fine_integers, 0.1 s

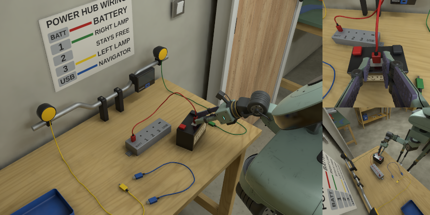R 588 -184 973, 77 24 -59, 25 -97 -7, 24. Camera 19 647 1823, 54 -57 -62, -72 -69 0
58831,-18438,97269,-26380,-2832,-13252,2401

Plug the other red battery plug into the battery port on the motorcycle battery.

58833,-18436,97569,-26386,-2833,-13246,6
